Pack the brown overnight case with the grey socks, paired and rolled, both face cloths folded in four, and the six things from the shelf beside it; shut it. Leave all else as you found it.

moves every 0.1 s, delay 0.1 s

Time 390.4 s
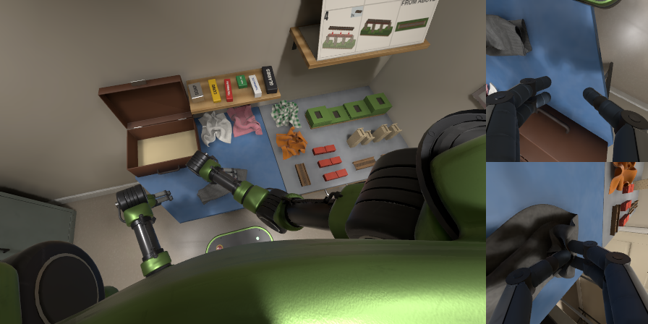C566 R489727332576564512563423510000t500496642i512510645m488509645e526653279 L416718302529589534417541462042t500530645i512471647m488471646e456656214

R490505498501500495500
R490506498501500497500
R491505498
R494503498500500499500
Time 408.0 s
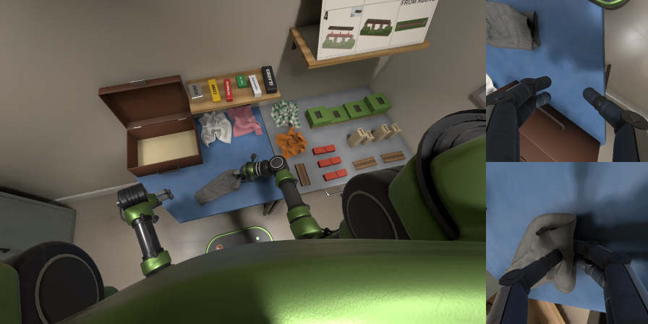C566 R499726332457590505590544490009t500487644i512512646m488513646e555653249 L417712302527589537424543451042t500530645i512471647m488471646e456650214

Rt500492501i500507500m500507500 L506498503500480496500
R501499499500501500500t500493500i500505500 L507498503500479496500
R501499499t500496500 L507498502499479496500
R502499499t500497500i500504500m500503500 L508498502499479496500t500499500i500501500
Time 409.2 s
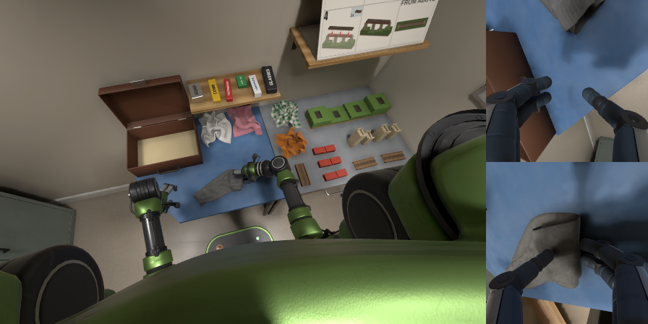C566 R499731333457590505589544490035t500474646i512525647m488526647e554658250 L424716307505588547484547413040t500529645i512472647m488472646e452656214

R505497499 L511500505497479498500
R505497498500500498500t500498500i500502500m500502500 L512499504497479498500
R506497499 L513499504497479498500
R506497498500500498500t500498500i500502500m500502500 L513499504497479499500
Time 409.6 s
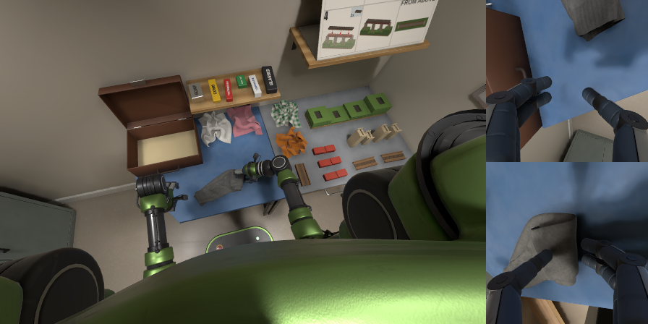C566 R500731333459591505590541490038t500472646i512527647m488527647e554658249 L428716309495590544507544411040t500529645i512472647m488472646e450657216

R507497499 L513500505497479499500
R507496498500500498500t500498500i500502500m500502500 L513499505497479498500
R508496499 L514499505497479498500
R508496499500500498500t500498500i500502500m500502500 L514499505497479498500
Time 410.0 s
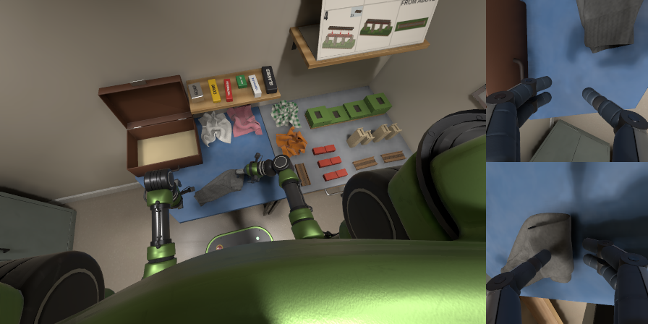C566 R503730333461592505591540490042t500470646i512529647m488529647e554658248 L432716310486591538530541414040t500529645i512472647m488472646e447657218

R509496499m500501500 L514500506497480498500
R509495499m500501500 L514500506497480497500t500499500i500501500
R511494499500500499500i500501500 L514499505496480496500
R512493500t500499500i500501500m500501500 L514499506496480495500
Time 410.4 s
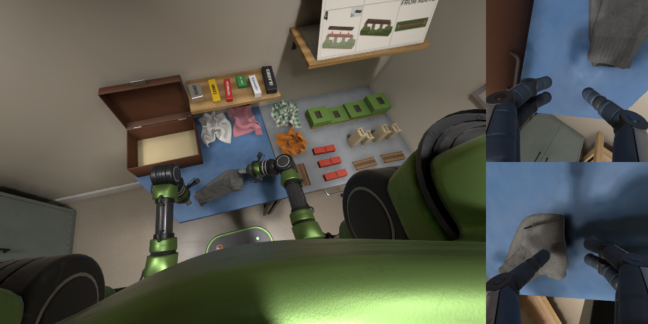C566 R506728333462592505592538490045t500468646i512530647m488530647e554658247 L436716312480593531551537422040t500529645i512472647m488472646e446658222

R514492501 L514500506496480494500
R516492502i500501500m500501500 L514500506496480494500
R518491502 L515500506496480493500m500501500
R519490503t500499500i500501500m500501500 L515500506496480493500
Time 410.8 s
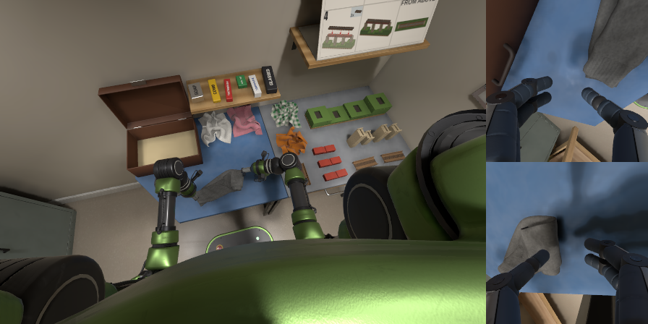C566 R511726333462593505592538490046t500468646i512531647m488531647e553658246 L441716314480596521571529435039t500528645i512473647m488472646e445659227

R521489503 L515500507496480493500
R522488503i500501500m500501500 L516501507496480494500
R523488503 L517500508496481494500t500496499i500503499m500502499
R524488503t500499500i500501500m500501500 L517501508496481493500t500499500i500501500m500499500
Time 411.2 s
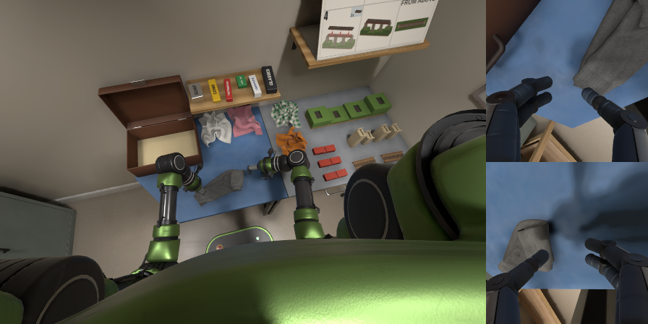C566 R518722334462593505592538490048t500467646i512532647m488532647e551658246 L447717317483598512586520453039t500528645i512473647m488473646e445659232

R524489503 L518501508496480493500t500497500i500503500m500503500
R525489503 L519501508496480493500t500501501i500500501m500500501
R525490503 L520501508497480494500
R525491503 L522502509498480494500t500501500i500499500
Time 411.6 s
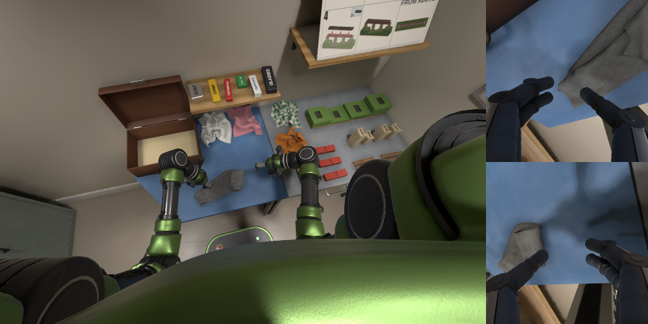C566 R526718336462592505592538490049t500466646i512532647m488532647e550658247 L453717320489599503596511474035t500526646i512475647m488474647e445659236

R526492503 L524503510499480494500
R527492503 L527503511500480495500
R528493503 L528504511500480495500
R527494503 L527504510500482496500
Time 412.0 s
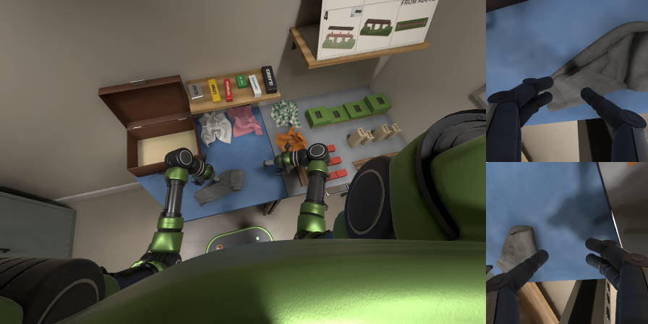C566 R535716337462592505592538490049t500466646i512532647m488532647e549658250 L462718323495600500600505497036t500527645i512474647m488474647e445659238

R523495503 L523504508501485496500
R518495502 L518503506501488497500
L511502503
R504498499 L505500501
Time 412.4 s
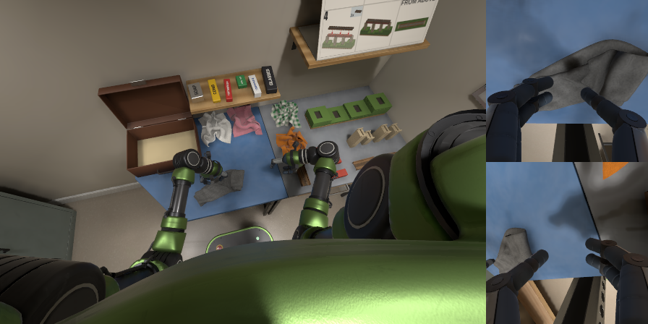C566 R543714338462593505592538490049t500466646i512532647m488532647e549659254 L469720326499600499599501515036t500527645i512474647m488474647e445659238

L502499500500499499500
L500499499
hold
hold
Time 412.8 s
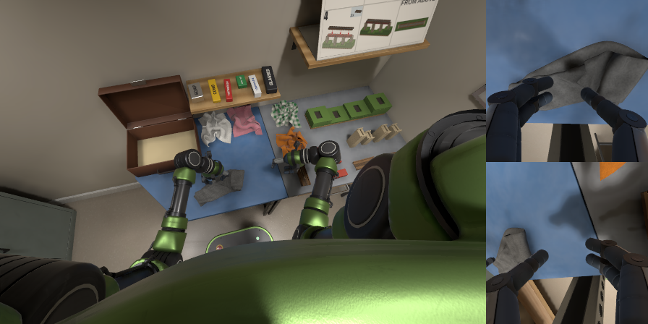C566 R543714338463593505592538490049t500466646i512532647m488532647e549659254 L470720327500600499599500517036t500527645i512474647m488474647e445659238

hold
hold
R499499499
L499500499
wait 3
L504500500501501500500
L509500502501501499500
L515502504501502498500
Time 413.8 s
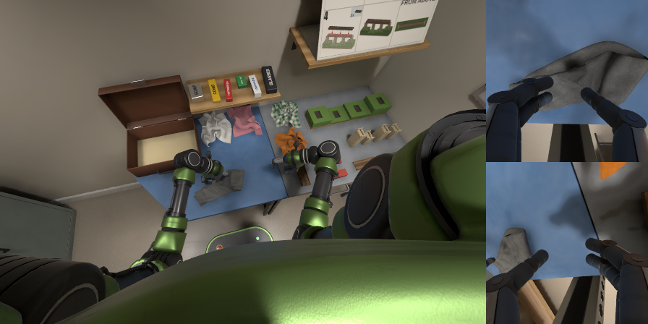C566 R543714338463593505592538490049t500466646i512532647m488532647e549659254 L470720327500600499599500516036t500527645i512474647m488474647e445659238

L519504506501503497500
L520508507501504496500
L520510507501504495500
L518512506501504495500
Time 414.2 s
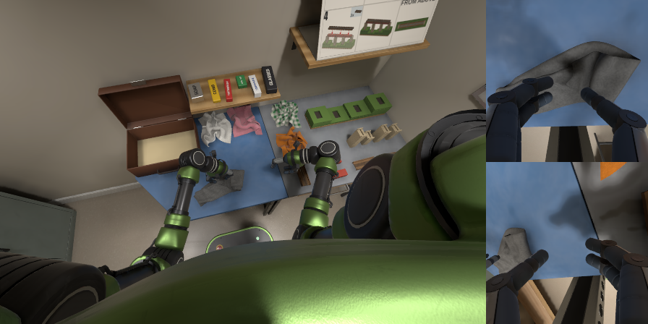C566 R543714338463593505592538490049t500466646i512532647m488532647e549659254 L476722329503600500599497513036t500527645i512474647m488474647e445659241

L516513504501504495500
L513515503501503496500
L510517502501503496500
L507516501500502497500
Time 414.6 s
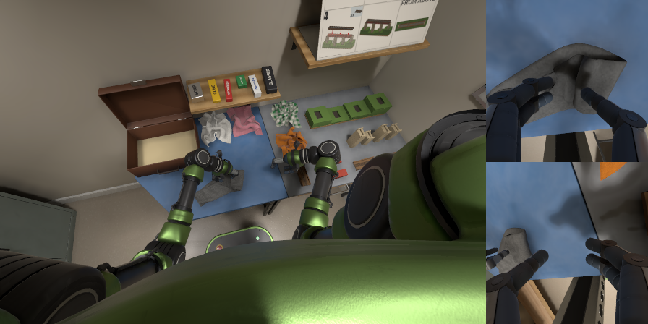C566 R543714338463593505592538490049t500466646i512532647m488532647e549659254 L482726331509600501599491509036t500527645i512474647m488474647e446658245

L505513501500501497500
L502508500
hold
L500501499
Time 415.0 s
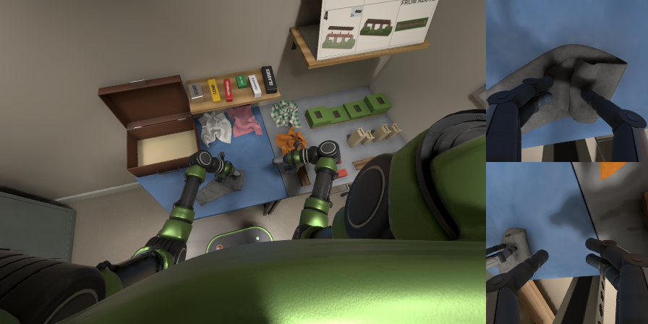C566 R543714338463593505592538490049t500466646i512532647m488532647e549659254 L484731332512599501599488507036t500527645i512474647m488474647e447658247

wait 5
L500500499
L500501499
hold
hold
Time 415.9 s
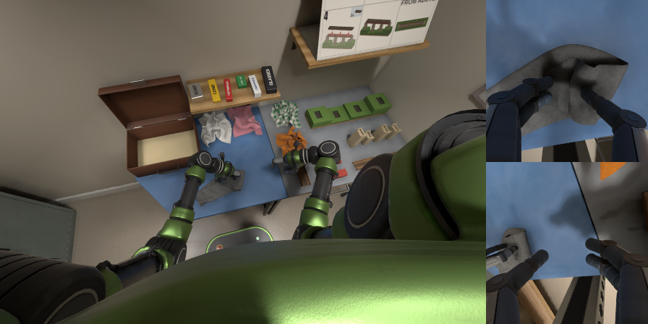C566 R543714338463593505592538490049t500466646i512532647m488532647e549659254 L484732332512599501599488507036t500527645i512474647m488474647e447658247

L500501499
hold
L500501499m500501500
L501501499t500494499i500505499m500506499
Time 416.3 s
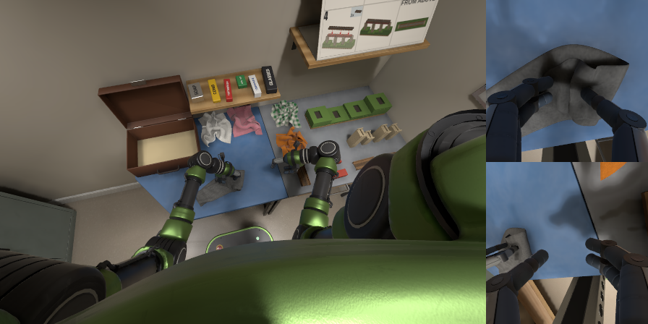C566 R543714338463593505592538490049t500466646i512532647m488532647e549659254 L484732332512599501599488507036t500527645i512474647m488474647e447658247

L501502499t500488496i500510497m500510497
L502502499t500484494i500513496m500513496
L502502499t500486495i500511497m500511497
L502501500i500508498m500508498
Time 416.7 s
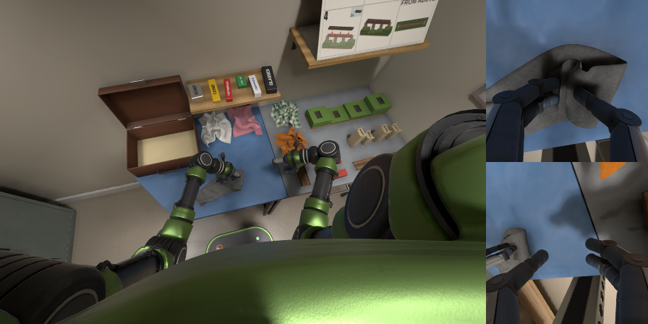C566 R543714338463593505592538490049t500466646i512532647m488532647e549659254 L485733332512599501599488507014t500514641i512484644m488484644e447658247

L502501500t500495499i500506499m500506499
L502501500t500496500i500505500m500505499
L502501499t500496500i500504500m500504500
L502502499t500496500i500504500m500504500
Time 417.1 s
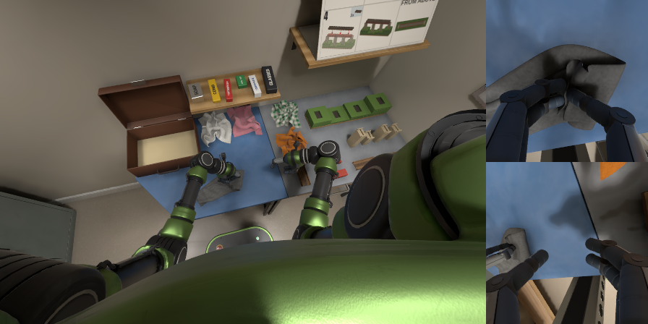C566 R543714338463593505592538490049t500466646i512532647m488532647e549659254 L485734332512599501599488507000t500508640i512491643m488491643e447658248

L502502499t500496499i500504499m500505499
L502502499t500495499i500505499m500505499
L502501499m500505499
L502501499t500495499i500505499m500505499
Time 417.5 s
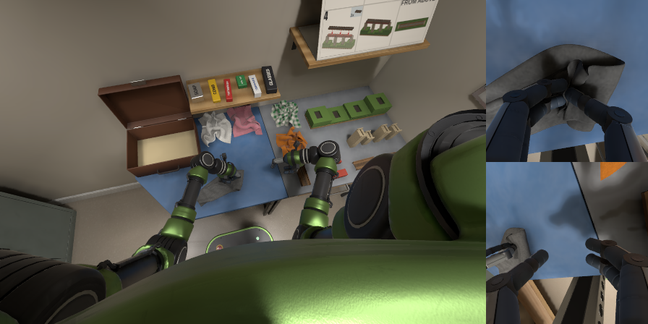C566 R543714338463593505592538490049t500466646i512532647m488532647e549659254 L486734332512599501599488507000t500506641i512492643m488492644e447658248

Lt500494498i500506498m500506498
Lm500507498
L501500499
hold
L501501499t500493497i500507498
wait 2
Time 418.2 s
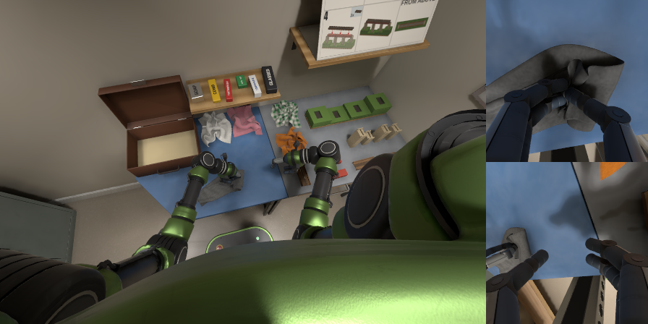C566 R543714338463593505592538490049t500466646i512532647m488532647e549659254 L487734332512599501599488507000t500506641i512493644m488493644e447658248

L500500499m500507497
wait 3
L501496499
L501493499500501500500
L503488499
L505484500500502500500
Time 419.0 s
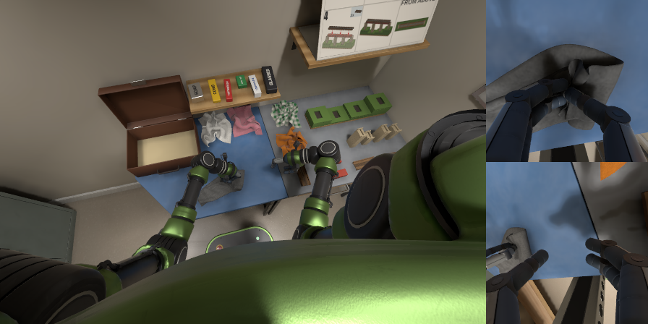C566 R543714338463593505592538490049t500466646i512532647m488532647e549659254 L487733332512599501599488507000t500506641i512493644m488493644e447658248

L507482500
L509483500500502500500
L512484500500503500500
L514486500500504500500
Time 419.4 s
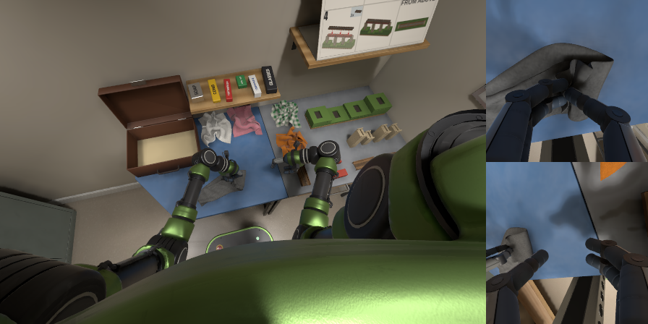C566 R543714338463593505592538490049t500466646i512532647m488532647e549659254 L489728332512599501599488505000t500506641i512493644m488493644e447658248

L517487500500504500500
L520489500500504500500
L521492499500505500500
L522494499500505499500
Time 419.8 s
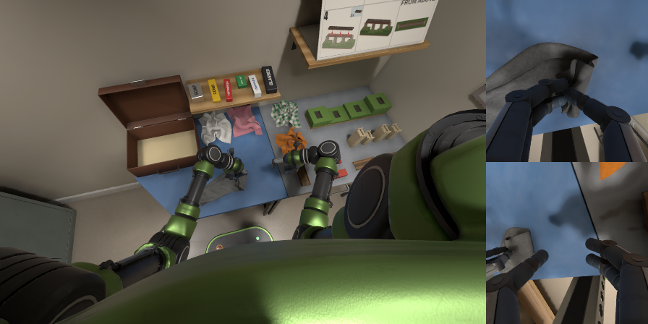C566 R543714338463593505592538490049t500466646i512532647m488532647e549659254 L495723332512599500599488500000t500506641i512493644m488493644e449658250

L521497499500505499500
L521499499500504499500
L520502497500504500500
L520504496500504500500
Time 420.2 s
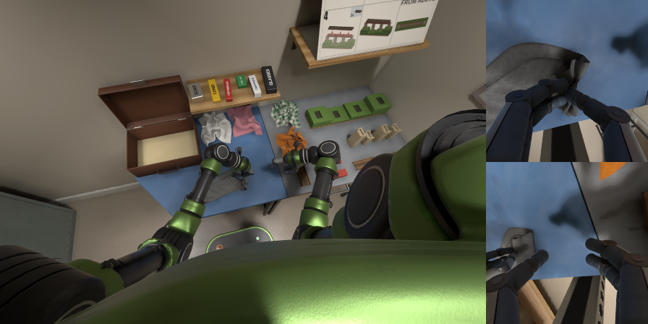C566 R543714338463593505592538490049t500466646i512532647m488532647e549659254 L502722332512599499599488495000t500506641i512493644m488493644e451657253

L519506497501505500500
L518507497
L514507496500504500500
L511506497
